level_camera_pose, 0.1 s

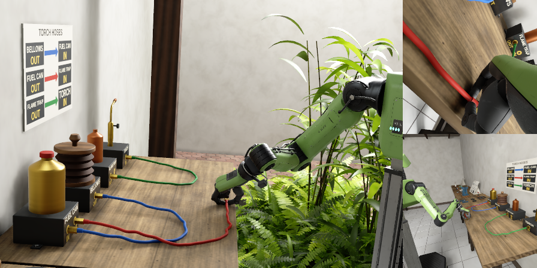R 114 559 1547, 4 91 42, -100 3 3, 0, tips 16 36 105, 18 56 107, 6 43 68, -10 40 61. Base. Camera 558, 1 21 98, 100 -6 0
R529640637504591542400503503000t500500500i500500500m500500500r500500500 B500500500

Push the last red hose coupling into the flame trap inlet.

Rt503513494i503487493m501500498r500500498
